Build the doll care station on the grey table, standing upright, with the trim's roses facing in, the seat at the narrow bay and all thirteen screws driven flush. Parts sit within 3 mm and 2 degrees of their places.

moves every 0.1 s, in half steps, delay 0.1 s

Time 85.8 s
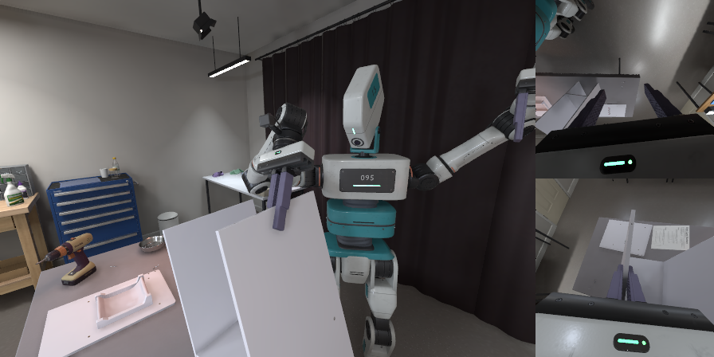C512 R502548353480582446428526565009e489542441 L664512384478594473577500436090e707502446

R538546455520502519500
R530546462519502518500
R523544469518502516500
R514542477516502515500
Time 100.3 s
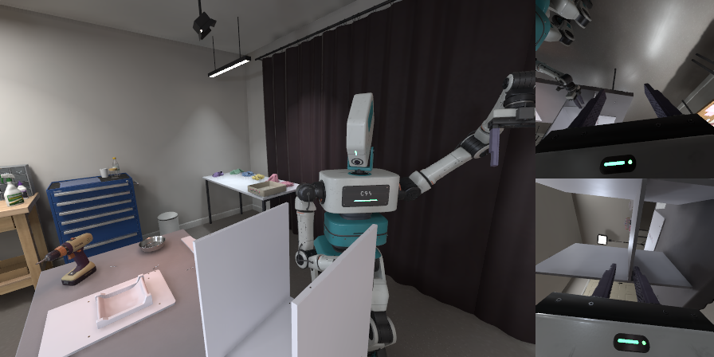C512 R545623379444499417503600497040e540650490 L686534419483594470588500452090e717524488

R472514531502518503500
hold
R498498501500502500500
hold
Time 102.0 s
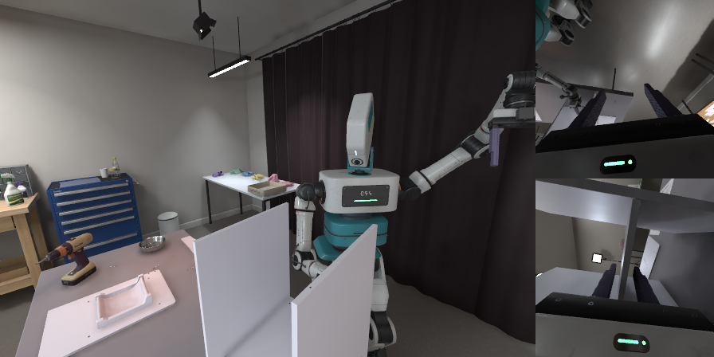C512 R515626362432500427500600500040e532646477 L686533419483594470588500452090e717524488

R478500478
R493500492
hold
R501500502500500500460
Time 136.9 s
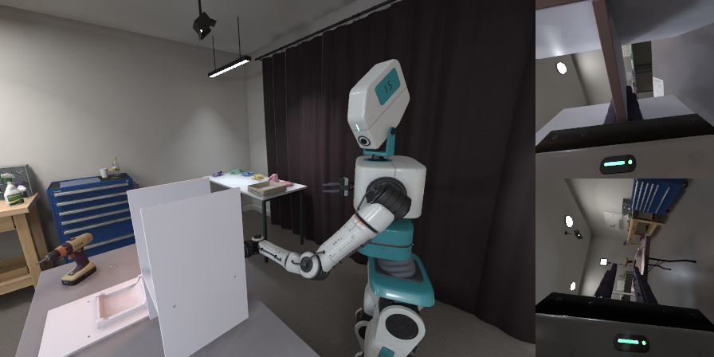C512 R594606638401501488501600500036e672583576 L432623430423501436501600500009e534611418

L502504501496500507500
L502500501
L502504501499500502500
L503510499
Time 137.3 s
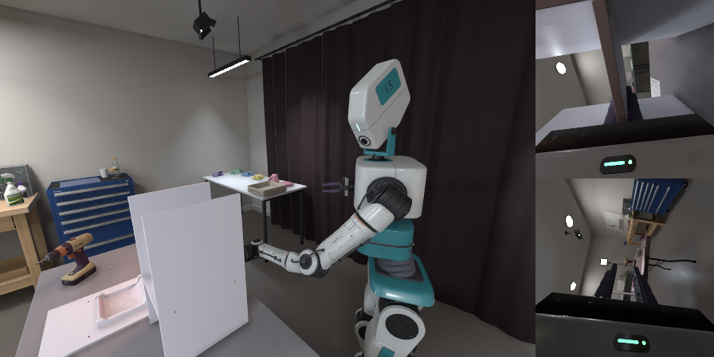C512 R595606639401500488500600500036e671583576 L431626430423500436500600500009e533610419

L503512499
hold
hold
L500496500500500500500
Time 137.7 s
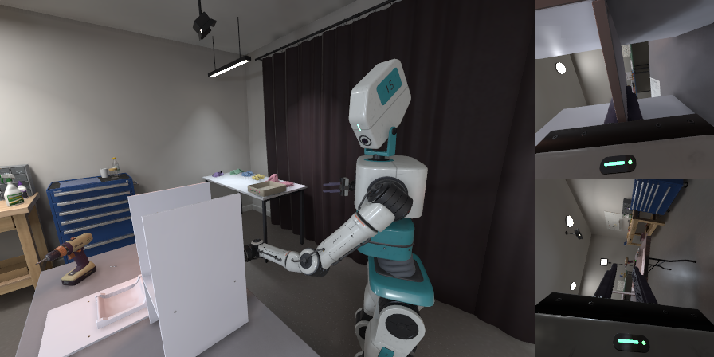C512 R595607639401500488500600500036e671583576 L432626430423500436500600500009e533610419

hold
hold
hold
L500492500
hold
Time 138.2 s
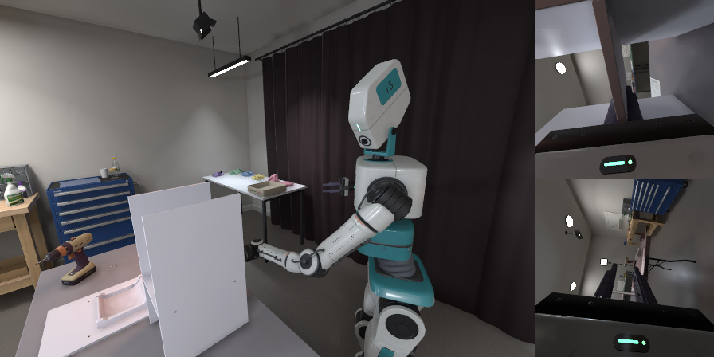C512 R595606639401500488500600500036e671583576 L432626430423500436500600500009e534610419

hold
hold
L502492501
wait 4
L502498501500500500527
hold
hold
hold
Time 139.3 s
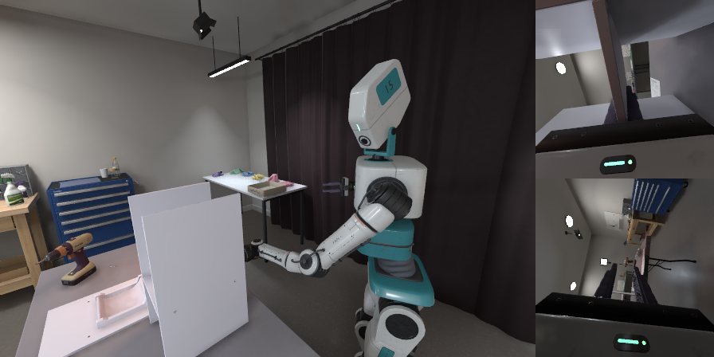C512 R595606639401500488500600500036e671583576 L432626430423500436500600500009e534610419

hold
hold
hold
hold
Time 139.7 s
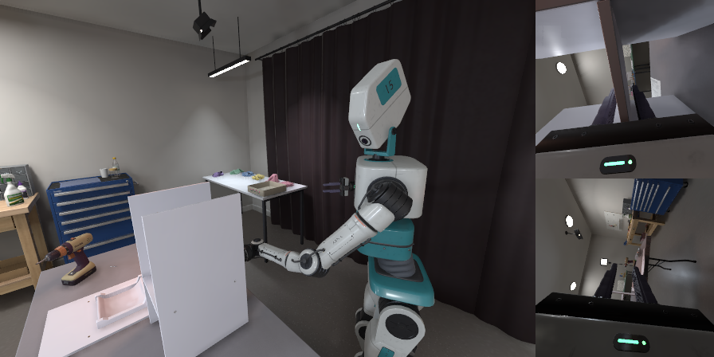C512 R595606639401500488500600500036e671583576 L432625430423500436500600500036e534610419

hold
hold
R483494472498500499500 L521510516
R465488444495500497500 L543518533
R453484419492500498500 L555514544499502502500
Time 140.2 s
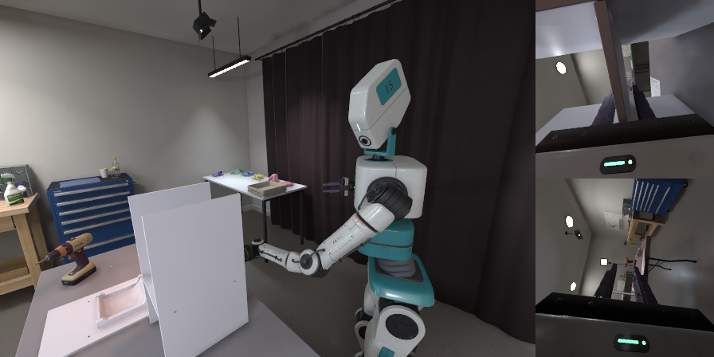C512 R592606635401501488501600499036e677583571 L435627433423500436500600500036e536612421

R444484403492500498500e554512441 L558506548
R437488394492498498500e542524436 L561500550
R437490392490498497464e529534439 L563500551
R437496392490500497500e523528446 L563498551
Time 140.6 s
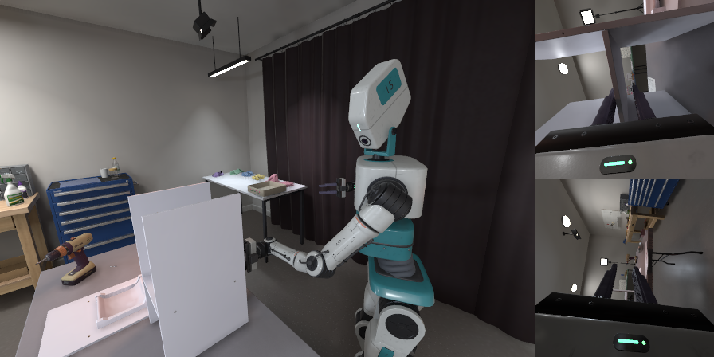C512 R579603613401502488503600493036e687587558 L448628443422499437499600500036e542615425

R435500391492500498500e518514460 L564494549499502502500
R435506391489498499500e513504473 L562470541493510512500e539524496
R435510391490498497500 L559448526487518520464e549536470
R436512389490498497500 L555424503480520528500e549540445
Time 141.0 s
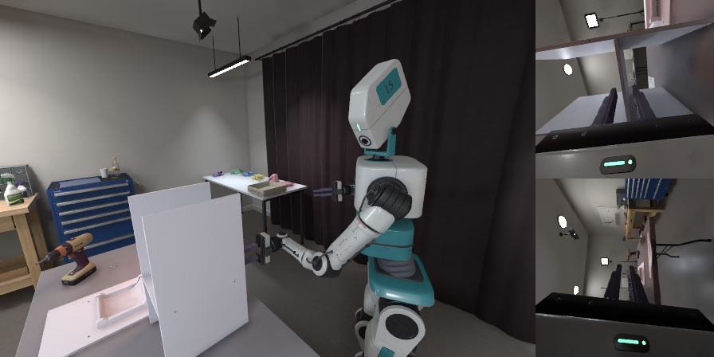C512 R565603590401503488505599485000e690589551 L462624453419493442494600497036e551621424

R437512392490498497500 L555406483475516532500e536532426
R444514403492498498500 L553408475472510530500
R451514416493498496500 L548418472474504527500
R461512435495500497500 L539436476479502521500
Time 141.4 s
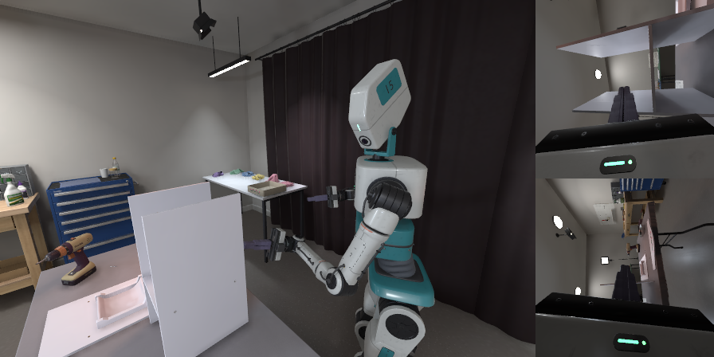C512 R552606568401504487507598479000e689591552 L474605450417467454473594481000e556625409

R473508453497500498500 L529454482485500515500
R486504476 L515476490491498509500
R495502493 L504490497
L500498500
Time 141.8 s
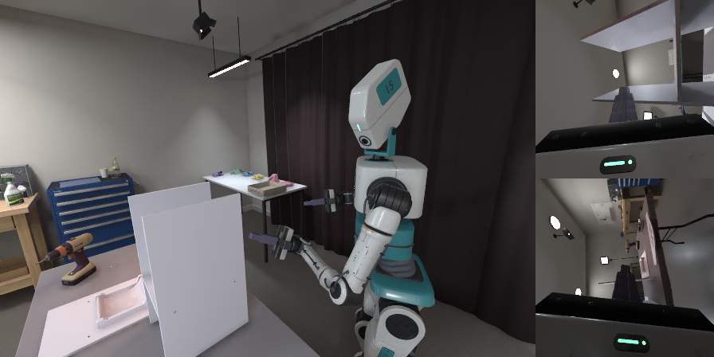C512 R547607559401505487508597477000e687592553 L479597447420456458465590473000e556626403

hold
R497500496 L503496499499500502500
R478500478495502504500 L516474493494498506500e513504489
R454502456492506507500 L530448482486496513500e519506474
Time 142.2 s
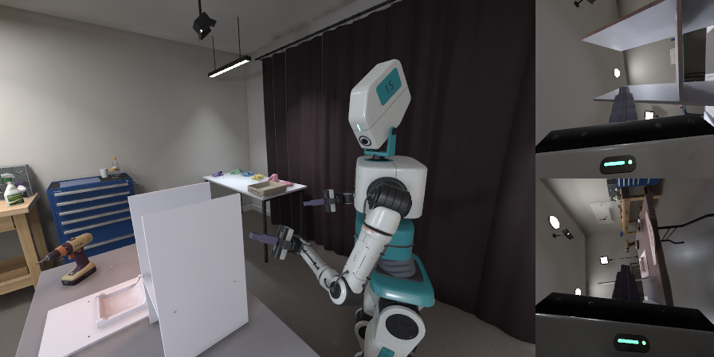C512 R546607558401505487508597477000e685594554 L480596446421454458464589472000e557626403

R444504437490506506500 L546428475477494517500e509500455
R443508425488504500500 L557416472473492519500
R449512415491500495500 L565416474470490520500
R456516410495496493500 L565424477468488521500
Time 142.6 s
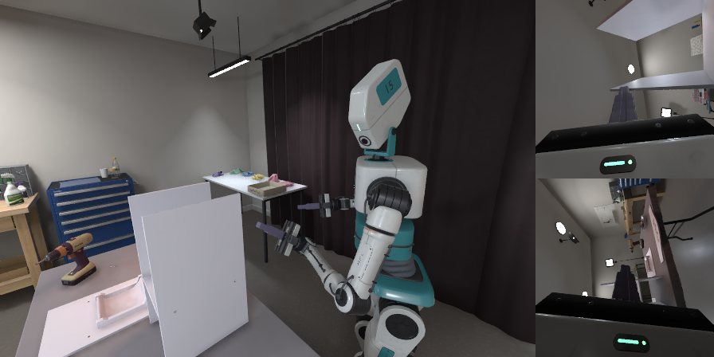C512 R536608546400500491503595469000e678602554 L489582442428441463456579458000e558626395

R464516412498494492500 L561436481469488519500
R472514418499492490500 L554444484472490517500
R477512435498492492500 L544456490479490513500e495484460
R480508454 L533468493483492509500
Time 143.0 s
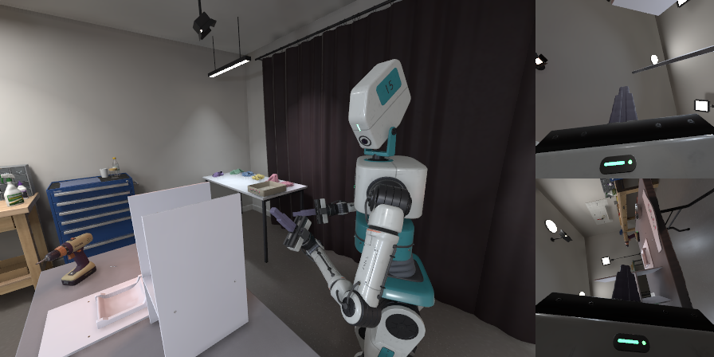C512 R527611525401506486510594467000e662608562 L503566437441423474451559436000e559622380

R488504477 L518482496492496507500
R496500491
hold
hold
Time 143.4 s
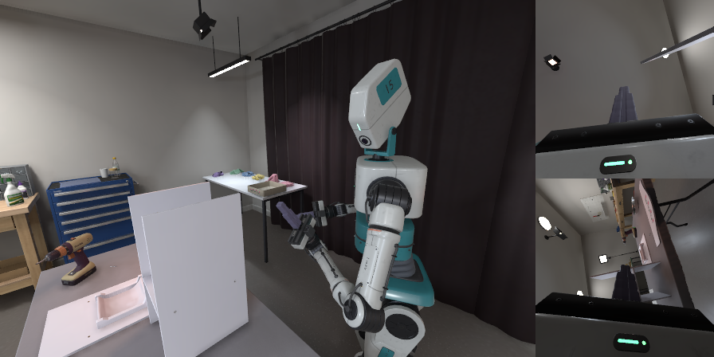C512 R524612521401507485512593466000e660610561 L506563436444420477451554432000e558621378

B499500499
B491500490
B476501474
R506498501 L504498500 B460502457
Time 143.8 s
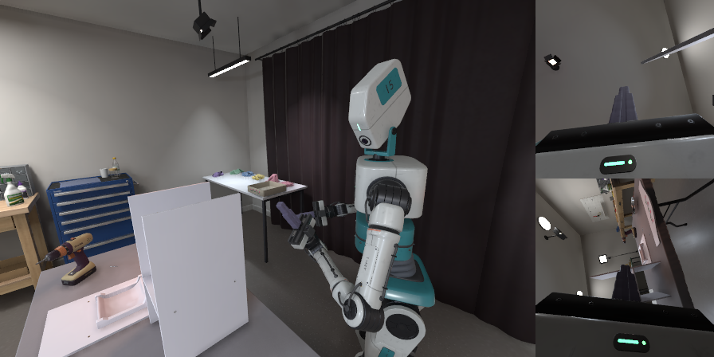C512 R527612522401507487511593466000e667609558 L508563438444420478449554433000e560621379

L507496499 B451502447
R504498500500502500500 B450502446
B456502452
B468501465
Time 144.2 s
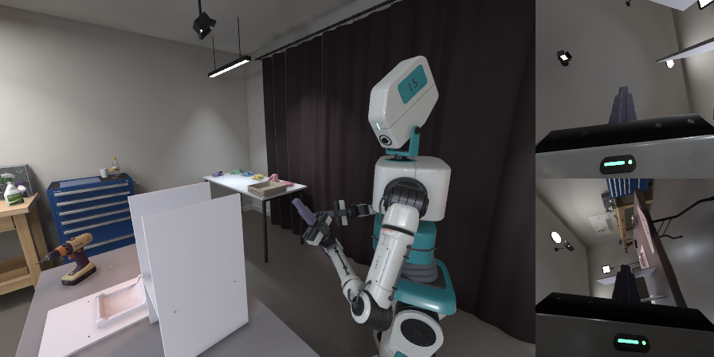C512 R558612526400507503506593465000e702609540 L526563446442420487439554442000e567621380

B485500484
R494502500 L496502501 B495500502
B493500516
R498500499500498500500 B484500528
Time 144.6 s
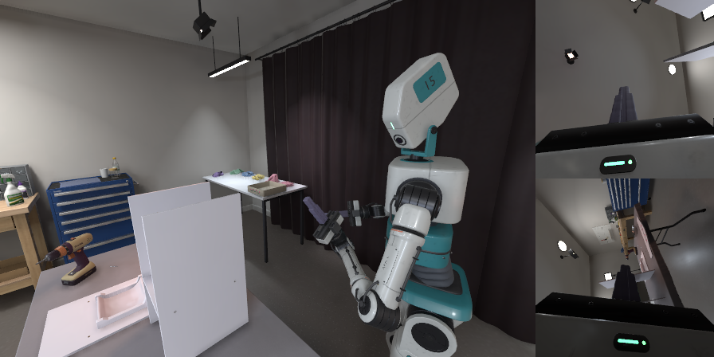C512 R567612526401507508504593464000e708610536 L531563447441420489437554444000e569621379

R503498497 L506498495 B475499540
B468499550
R501500498 L499500497 B462498559
L502500496500498500500 B457497566
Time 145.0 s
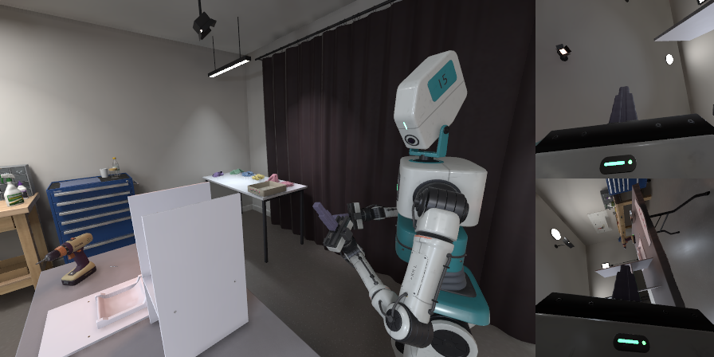C512 R566612508401507493509593465000e704609538 L541563425443420481445554436000e592621360

R501498498 B454497571
B453497574
B453497576
B453497574
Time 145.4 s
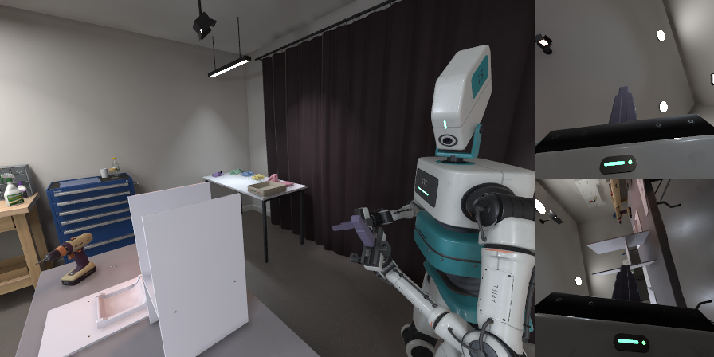C512 R571612479404507471517593468000e699610539 L566563393449420469461554425000e630621341

B455497570
B459497565
B464498558
B470498549
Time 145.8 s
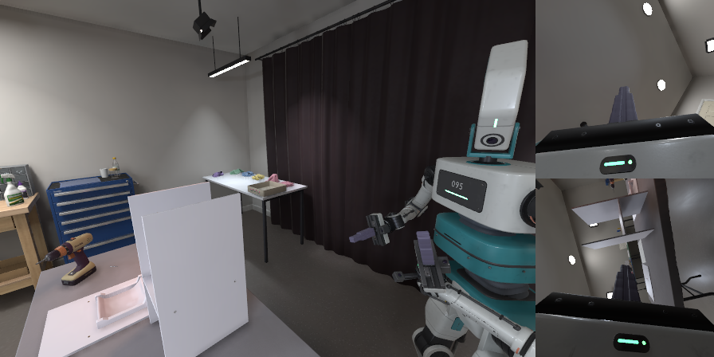C512 R582612453413507452523593473000e694610539 L595563368456420459478554419000e667621331

L497500500500500500500 B476499538
R500502503 L497500502 B484499526
B492500514
R500502503 L497500502 B500500505
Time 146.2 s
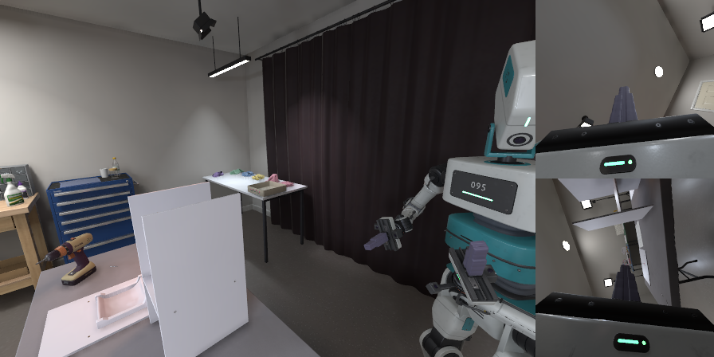C512 R590612442418507443525593475000e692609539 L611563358461420455486554417000e683621329

B509500505
R498500501 B519500511
B528501518
B536501523
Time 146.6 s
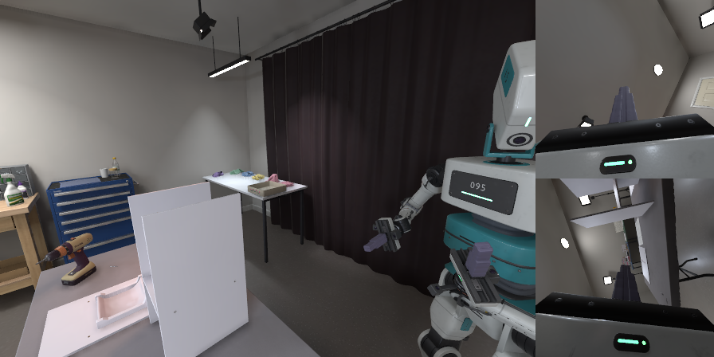C512 R584612439420507441526593476000e682609538 L607563356462420454488554416000e679621328

R498500497 B544501529
B551502533
B557502537
R499502498 L498502496 B562502540
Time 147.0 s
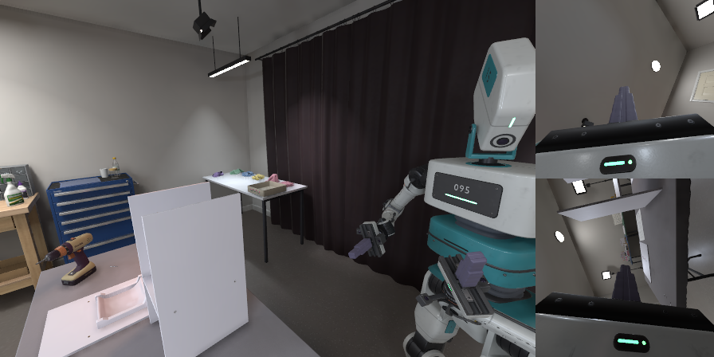C512 R566612428424507435528593478000e659609534 L596563347466420451495554416000e670621325

B565502542
B567503543
B568503544
B567503544
